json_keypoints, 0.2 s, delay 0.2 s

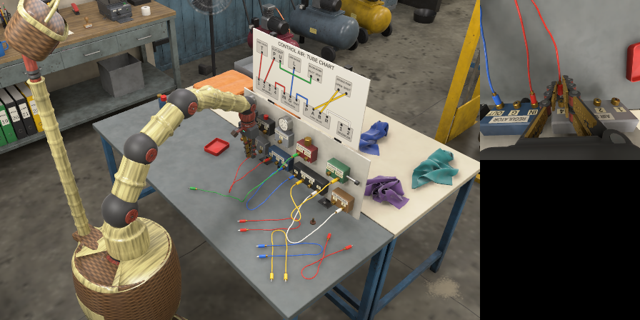R 781 -7 97, 10 -3 -99, 22 98 0, 11. Base. Camera -584 -1046 1394, 61 50 -61, 62 -78 -2
{"arm": {"points": [768.4, -3.6, 216.0, 777.1, -22.1, 96.7, 783.9, 8.3, 96.6]}, "base": [0.0, 0.0, 0.000]}

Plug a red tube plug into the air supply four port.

{"arm": {"points": [776.6, -4.8, 216.5, 783.5, -17.8, 97.0, 787.9, 2.1, 96.8]}}
